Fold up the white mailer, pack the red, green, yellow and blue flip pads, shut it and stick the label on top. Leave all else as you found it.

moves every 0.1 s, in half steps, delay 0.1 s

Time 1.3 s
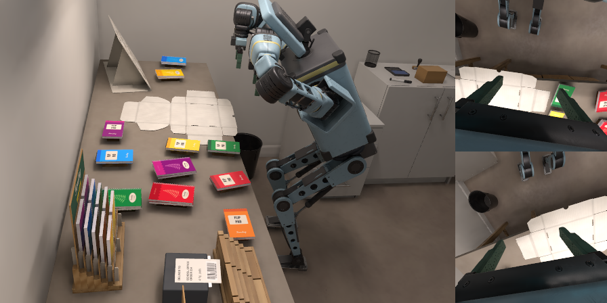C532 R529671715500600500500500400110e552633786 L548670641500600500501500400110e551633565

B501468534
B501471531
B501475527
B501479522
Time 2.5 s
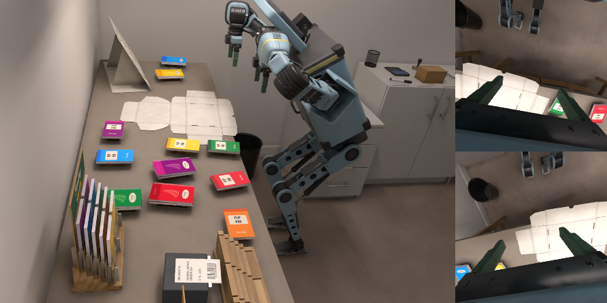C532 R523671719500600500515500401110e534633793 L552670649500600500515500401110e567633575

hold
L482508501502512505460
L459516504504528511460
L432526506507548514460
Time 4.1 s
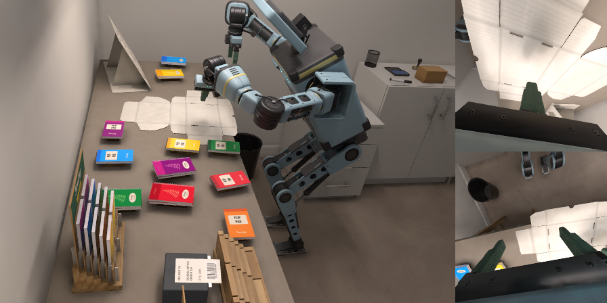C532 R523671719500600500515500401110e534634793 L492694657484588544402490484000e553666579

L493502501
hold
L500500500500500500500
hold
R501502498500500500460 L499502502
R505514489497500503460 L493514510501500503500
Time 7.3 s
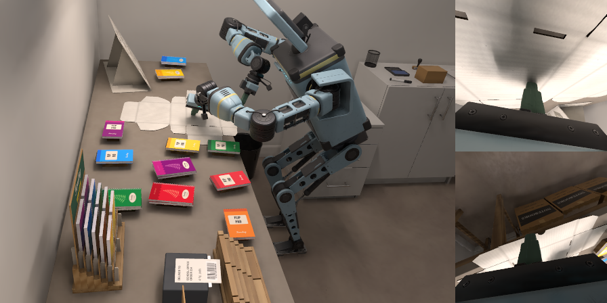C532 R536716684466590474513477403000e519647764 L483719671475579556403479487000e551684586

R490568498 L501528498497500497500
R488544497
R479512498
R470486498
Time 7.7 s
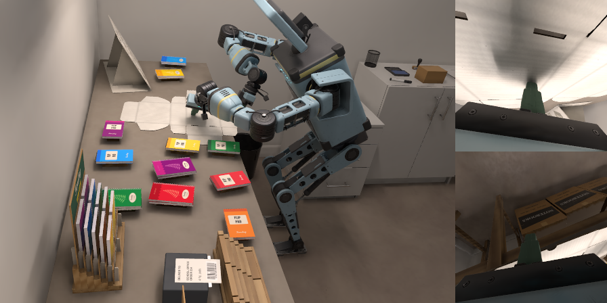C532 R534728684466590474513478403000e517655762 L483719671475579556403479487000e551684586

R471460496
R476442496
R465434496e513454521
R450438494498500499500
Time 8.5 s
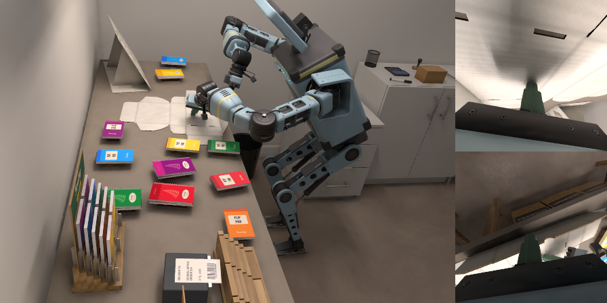C532 R518708683480593468512470405000e521647774 L482719671475579556403478487000e551684586

R443504495484494467500
R446514494488494473500
R452524495494496484500
R460530496e496516494
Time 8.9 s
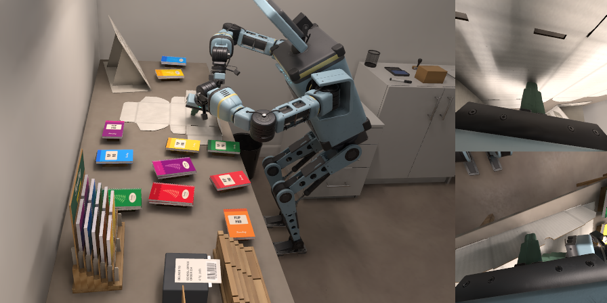C532 R507709682503591458508458409000e520657780 L482719671475579556403478487000e551684586

R477522499
hold
hold
R518470503513482510500
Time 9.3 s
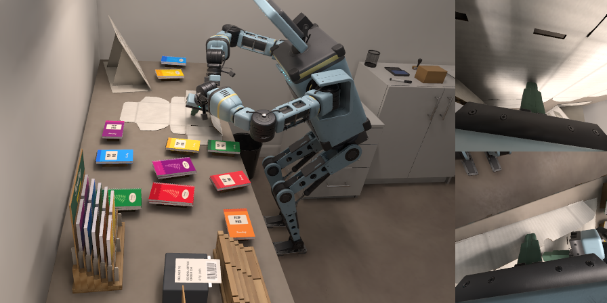C532 R504712681504591458508458410000e520659779 L482719671475579556403478487000e551684586

R539434506524470515540
R535440504517490505540
R517474505507524490540
R510490511499558476540
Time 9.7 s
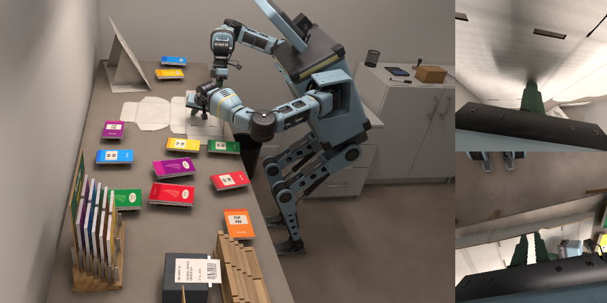C532 R510702682503595468517468407022e520651775 L482719671475579556403478487000e551684586

R512488514497582466540e510486526
R512484514496592463533e514478532
R512484514497596462500e515478530
R513486514497596462500e516478529
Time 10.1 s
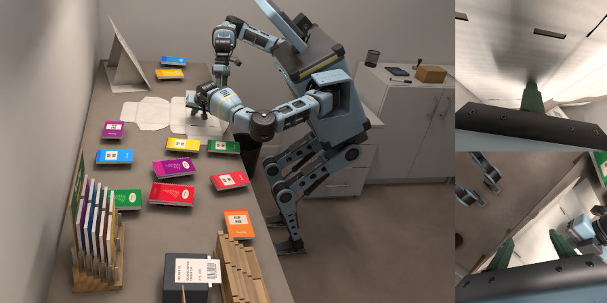C532 R513698685505593462446471421076e523646781 L482719671475579556403478487000e551684586

R512490514499594462500e517476527
R514502513506592466500
R514518513512584468500
R512542507513562475500
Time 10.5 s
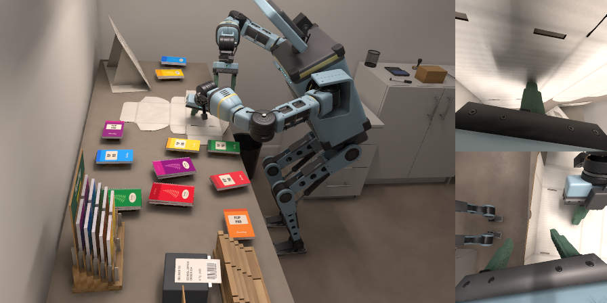C532 R517698688503593462404492474076e526641785 L482719671475579556403478487000e551684586

R507560505509538484500
R503560503505518493500
R497548501501506498460
R484540497500500500460e492516492
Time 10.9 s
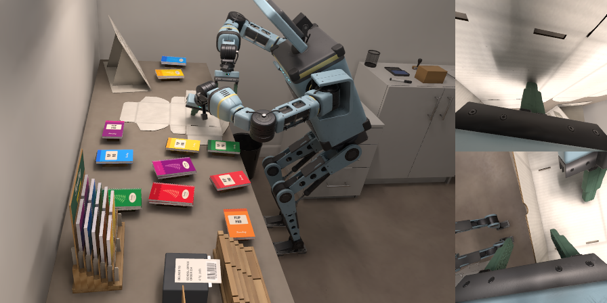C532 R518710689503594466400500491071e524645783 L482719671475579556403478487000e551684586

R469532496500498500460e492514488
R462522497500500500460
R466512498500500500460 L502524501
R475506498500500500472 L502508501
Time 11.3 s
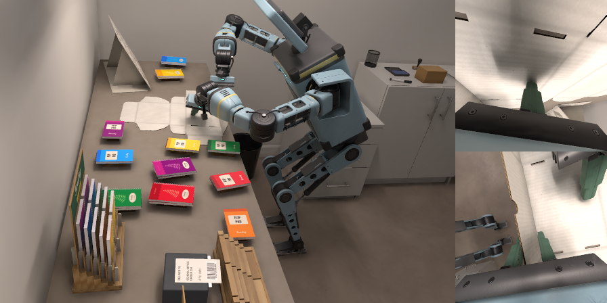C532 R513714688503594466400500491021e523647781 L482719671475579556403478487000e551684586

L501490498496498494540
R496502498 L499476487500488485540
R499502502 L498468473504476471540
R508502508500498500500 L493456449505458452540e494460499
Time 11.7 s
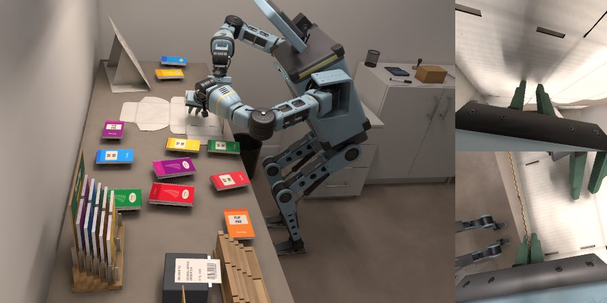C532 R510715688503594466400500491003e523648781 L482715668479582554403490478036e550681586

R518502514500496500500 L495446437508442436540e494452499
R529502519500490500500 L501446431509430434539e502458490
R539502521501488498500 L509460434506422440500e511468481
R549500519499490497500 L515472435503416447500e517472470
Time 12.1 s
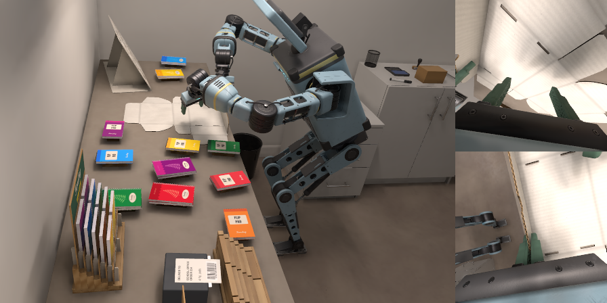C532 R516715692504594466401499485003e524647785 L482704654493585552430533436090e550672584

R552500516 L519480436502414451500e527476462
R544502514 L523492436503416453500
R529502513501502498500 L522502440503422458500
R517502507 L515514450505440467500
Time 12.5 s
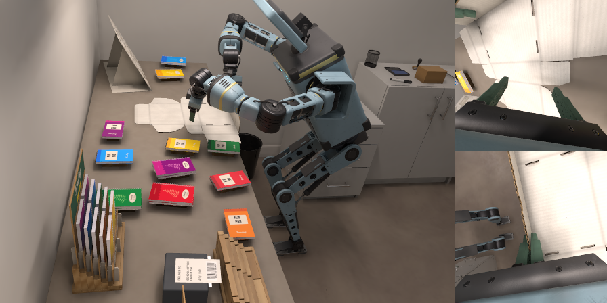C532 R524715695505594466401499483003e525647788 L486702642492587549486547413090e555669577

L509518463507462479500
L504514480504482491500
hold
L500500500500500500500
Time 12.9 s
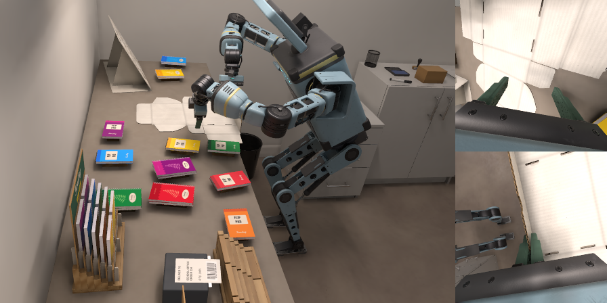C532 R525715695505594466401500484003e526646789 L488705635492587549514550415090e560670572

hold
R500500500498500499500
R500494500495500502500 L497502501
R499488502489500504500 L497506503
R498482504484500506500 L497506503
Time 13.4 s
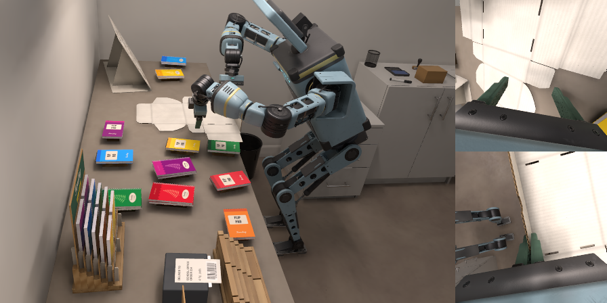C532 R525714695504593464401499484003e526647789 L487705635492587550514550415090e560670572

R498480504482500506500 L497506501
R500482504483500504500 L497506501
R498486504486502503500 L497508503500498500500
R499492502490502502500 L495514517
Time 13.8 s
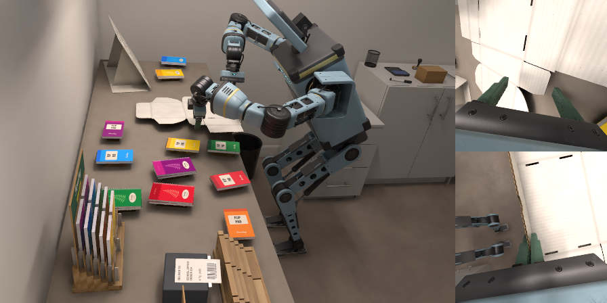C532 R525710697500588453401492485003e530648798 L487706636492586549514550415090e559671573

L493522532
L492526540e483504519
R500502500 L493524536500500500460
R501506498503500497500 L497512523500500500460
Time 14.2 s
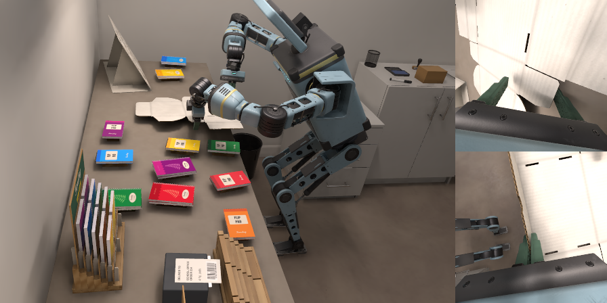C532 R525709697499588452401491485003e531649799 L485711643492587549515550415090e557672575

R502512496509498495500 L500502504500500500460
R501514492513496495500 L501494498500500500460
R501518492513496495500 L502494496500500500460
R502518494514498493500e486488466 L500496496500500500460
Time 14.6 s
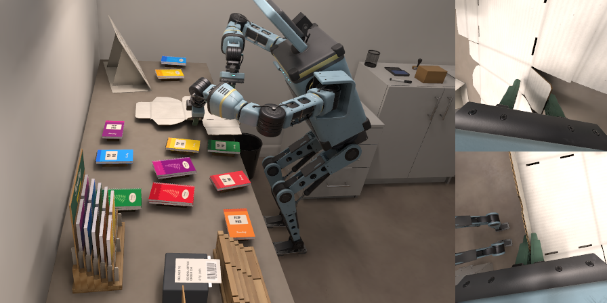C532 R525712696503591459401496485003e528648793 L485711644492587549515550415030e556672577

R501518498514498493500e488488467 L500496496500500500470
R501510498510498498500e491494475 L501494494
R500504500504498500500 L502492496497500501500
L500492504482500497500
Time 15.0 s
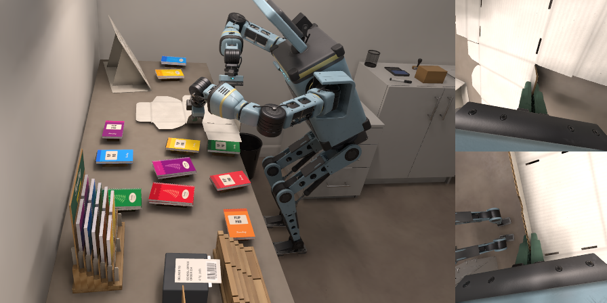C532 R525715695505593465401499484003e526646789 L486710643492587549514549414002e556672576

L497492512464500493500
R501500503 L495492517456500492500
L495492517454500491500
L496494515454498491500e461456570
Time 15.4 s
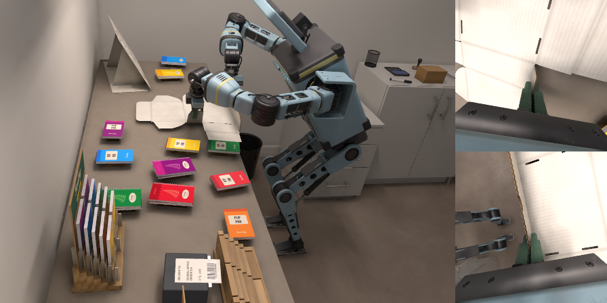C532 R525715695505594465401500485003e526646789 L485709645496597525516525404002e550666584

L499494517457498493500e469458567
L513492514474498500500
L528488510491500507500
L542492509501500509500
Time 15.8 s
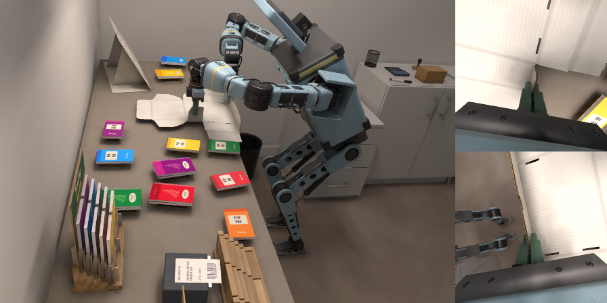C532 R526715696506594466401501484003e526646789 L486708648497600498517499401002e544657596

L549496512502502510500
L553504518503504508500
L556510522505504504500
L557520520503504503500
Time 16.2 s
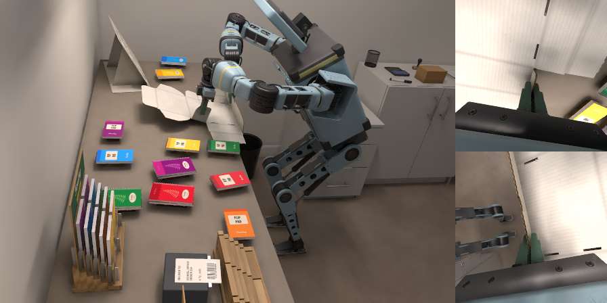C532 R527715697509594468402503482003e526646788 L494707648486599496519499402003e548656589

L556528522502506505500e514504478
L550532519504506506500
L546536520505506504500
L540544517504508502500
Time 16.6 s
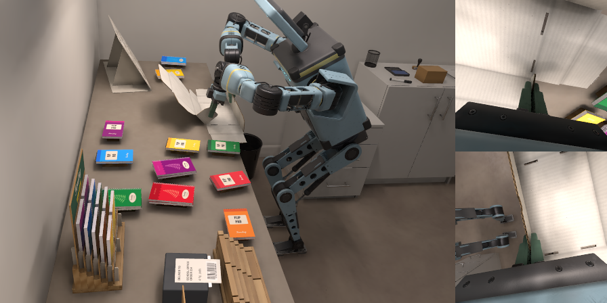C532 R527715697509594467402503482003e526646789 L503711650477597494520498402003e551656584

L534550517504508502500
L523542512
hold
hold
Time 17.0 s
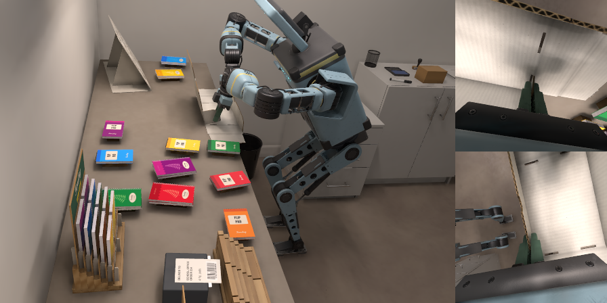C532 R527715696508594467402502483003e526646789 L508716651472596494519499402003e552658582

hold
L506526507502504494505
L506536507
L506542507
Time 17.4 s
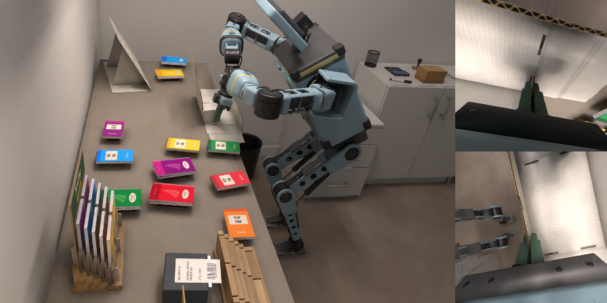C532 R526715696507594467401502483003e526646789 L508717651472596494519499402004e552659582

L504536506
L505528504502504494500
hold
hold
L506530502502502494507
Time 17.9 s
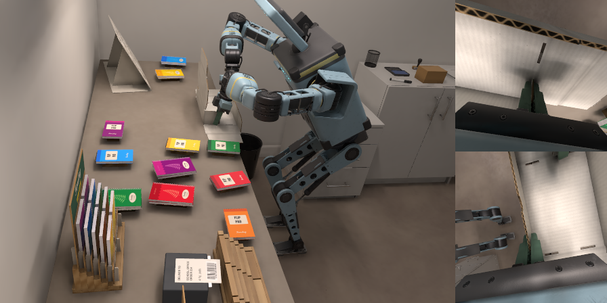C532 R526715696506594466401501484003e526646789 L508720652473596495518500402003e551661583

L506538502
L506540502
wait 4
R496502498
hold
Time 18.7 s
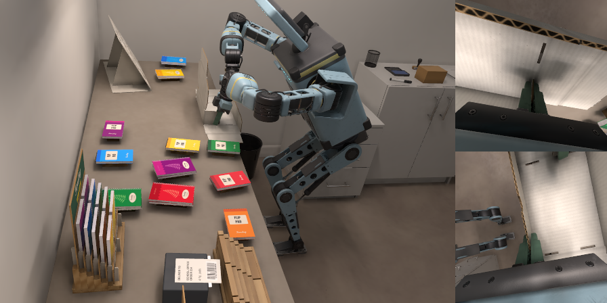C532 R526715696506594466401500484003e526646789 L508720652472596495518500402003e551662582

hold
hold
R496502498501500498531 L506540502501502494490
hold
hold
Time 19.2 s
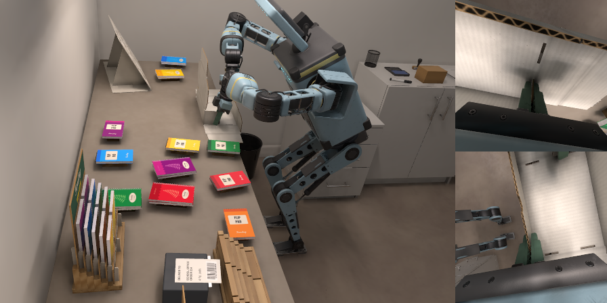C532 R526715696506594467401500484011e526646789 L508720652472596495518500402003e551662583

hold
hold
hold
R496492500
R498472499499500502500
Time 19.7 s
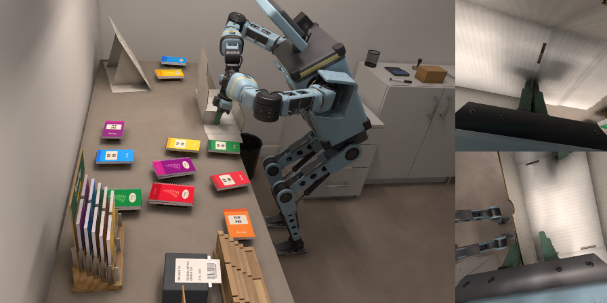C532 R526715696506594467401501484034e526646789 L508720652472596495518500402003e551662583

R500448500501496503500
R504428506506490502500
R509426515513474506500
R512448529525450513500e509456480
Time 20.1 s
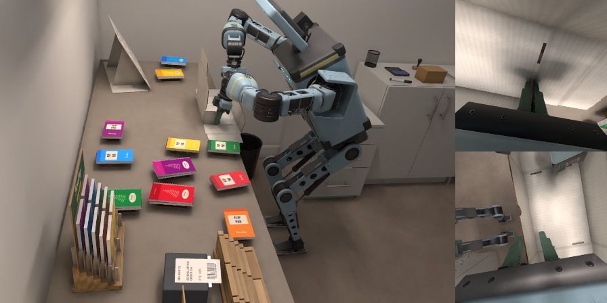C532 R527702697505595469402499478034e528641789 L508720652472596495518500402003e551662583

R514474539534428517500e502462470
R515492546533414519500e499476471
R516504548528406516466e500488489
R521512548515402511500
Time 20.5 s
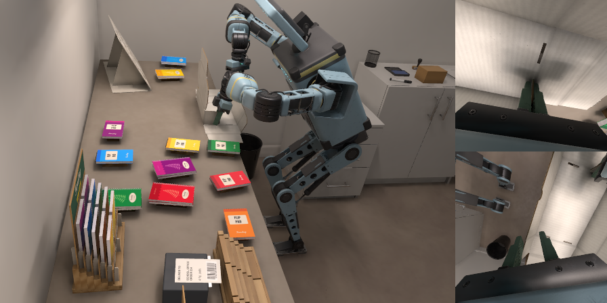C532 R531697705502600494429498430034e529634785 L508720652472596495518500402003e551662583

R526518546507400505500
R526524546501402503500e507528540
R522538540501414503500
R513562530500440504500
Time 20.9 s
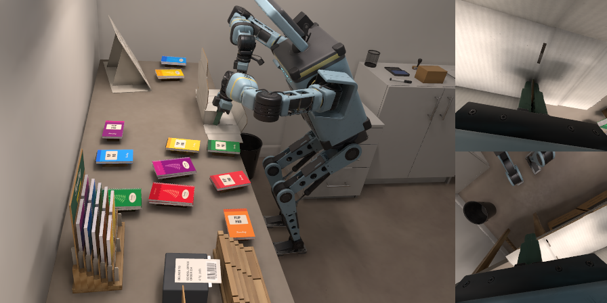C532 R537701715499600500493499400000e530638790 L508720652472596495518500402003e551662583

R503576519499464506500
R496570509499484508500
R484550506498496510500
R462526508498500514500e503508508
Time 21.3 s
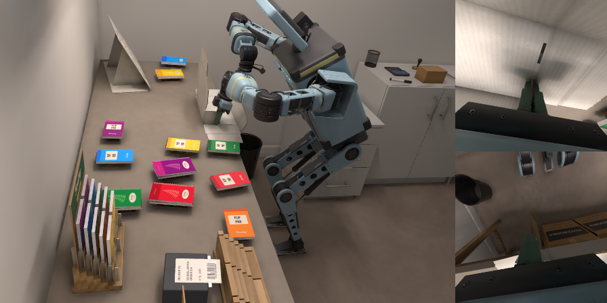C532 R538715719493600499517500401000e528647794 L508720652472596495518500402003e551662583

R441512510495502517500e512502523
R434504513489500515500
R431502508484500506500
R433500495482500497500
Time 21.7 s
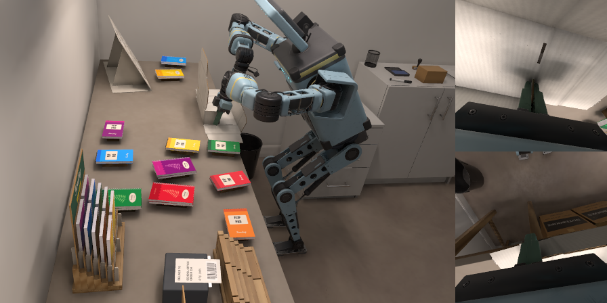C532 R527717721483598493517496402000e531649799 L508720652472596495518500402003e551662583

R436498477481498488500
R445494461485498480500
R459492450492498477500e474500460
R475488441502498479500e464486437
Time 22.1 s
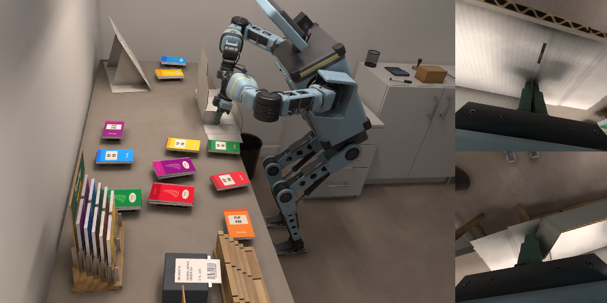C532 R515716716493598481517483403000e532653802 L508720652472596495518500402003e551662583

R492488438511498485500e461478418
R507494438518500494500
R518500442521500502500
R528506451520500504500
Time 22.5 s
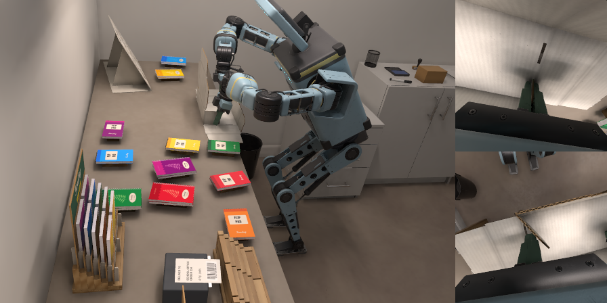C532 R515714701501600493517493402000e522648781 L508720652472596495518500402003e551662583

R534510462516500503500
R536510476508500501500
R532508486
R516504494
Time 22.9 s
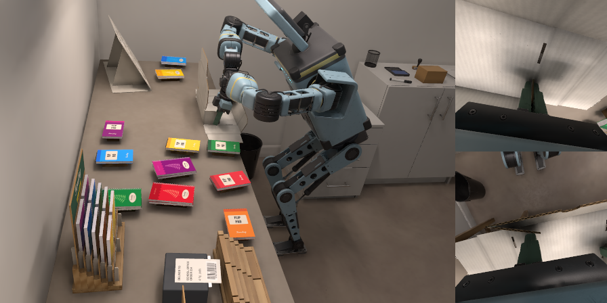C532 R523716696499600500517500401000e520646771 L508720652472596495518500402003e551662583

R503502497
hold
hold
R485484500
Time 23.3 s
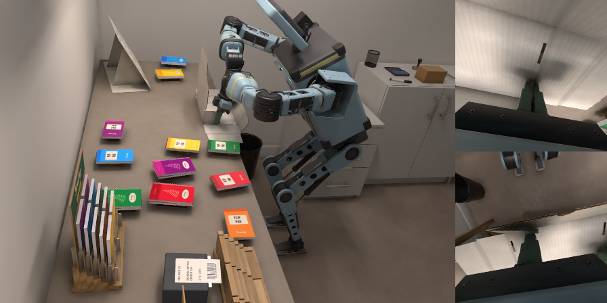C532 R524716695500600500517500401000e520646770 L508720652472596495518500402003e551662583

R471460501
R456430505e512466512
R447412512498496504500e517458520
R442420529492484514500
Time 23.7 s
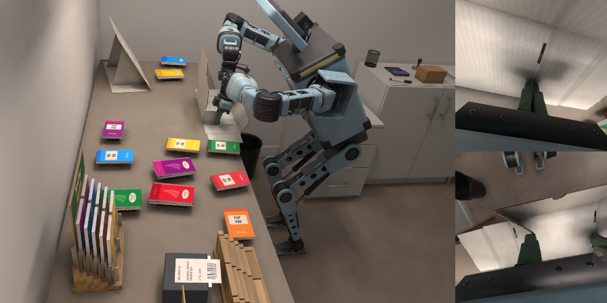C532 R516702697499600499518499402000e522640773 L508720652472596495518500402003e551662583

R438444547484472526500
R431472564475458537500
R424492572471450546500
R419506572472448551500e561554633
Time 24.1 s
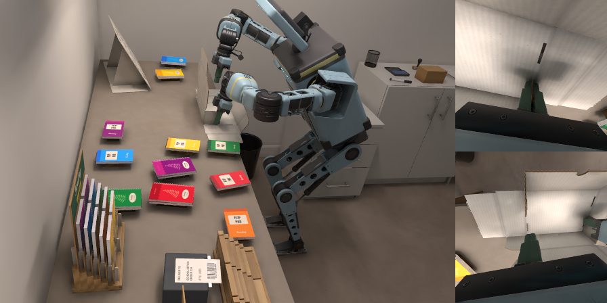C532 R504694707479596483541493409000e527641788 L508720652472596495518500402003e551662583

R415512566475448553500e568560621
R407526554482454553500e556564587
R403544539489462552500e537562555
R411560514494474539500e511546520
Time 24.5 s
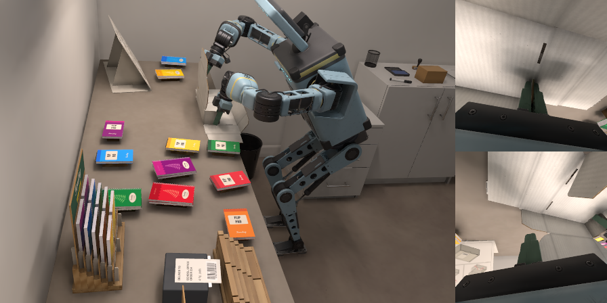C532 R486697720455578457572503430000e540654812 L508720652472596495518500402003e551662583

R428566495497484523500
R449558482498492510500
R471542481
R511526485
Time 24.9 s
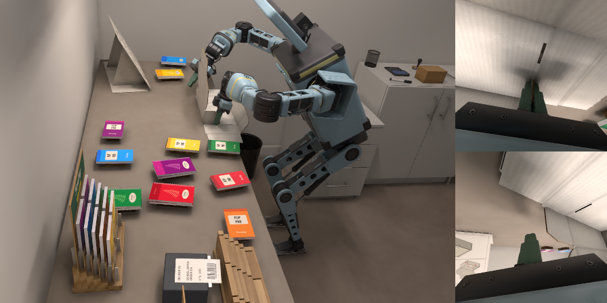C532 R473709720449570450578513439000e540662813 L508720652472596495518500402003e551662583

R547514492499502497500
R565512495494508484500
R567516492489518469500
R564520482485532450500
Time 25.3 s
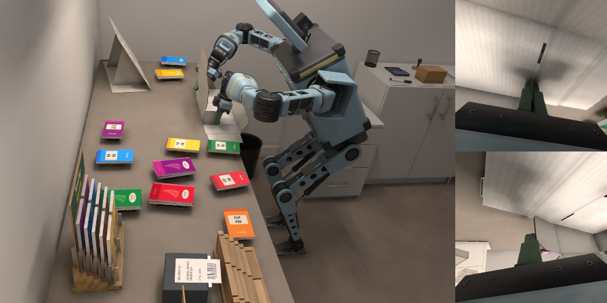C532 R485713718453573450574502433000e541664815 L508720652472596495518500402003e551662583

R559516475486544437500e479490478
R551514461493552436500e460478452
R541508450505554443500
R531500444515550461500
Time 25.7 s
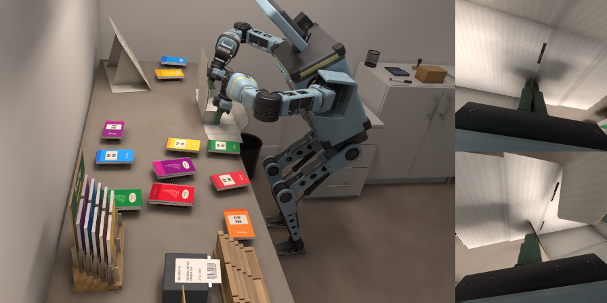C532 R495714712469585457545473415000e537662810 L508720652472596495518500402003e551662583

R521494446524540480500
R509496447528526495500
R499506447532514503500
R485512448529506504500
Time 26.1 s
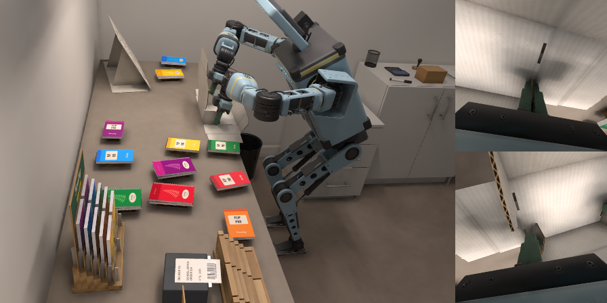C532 R499714699471594484518489402000e522654784 L508720652472596495518500402003e551661583

R476514450523502503500
R469514461513502501500
R469510471
R478506486
